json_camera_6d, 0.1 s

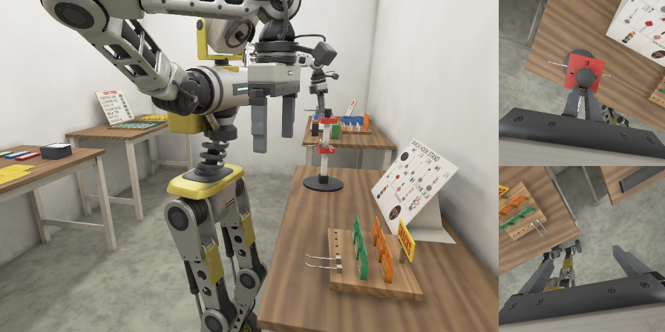R 44 -49 510, 1 95 31, -46 28 -84, 110. L 340 -267 1377, 19 93 30, 1 31 -95, 13. Base. Camera 1277, -1 -95 -31
{"right": {"position": [0.044, -0.049, 0.510], "rotation": [0.886, 0.134, -0.444, -0.464, 0.279, -0.841], "gripper": 0.110}, "left": {"position": [0.340, -0.267, 1.377], "rotation": [0.982, -0.183, -0.050, 0.008, 0.307, -0.952], "gripper": 0.013}, "base": [0.000, 0.000, 0.000]}

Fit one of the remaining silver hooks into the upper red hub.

{"right": {"position": [0.044, -0.049, 0.510], "rotation": [0.886, 0.134, -0.444, -0.464, 0.279, -0.841], "gripper": 0.110}, "left": {"position": [0.340, -0.262, 1.379], "rotation": [0.982, -0.182, -0.051, 0.008, 0.308, -0.951], "gripper": 0.000}, "base": [0.000, 0.000, 0.000]}
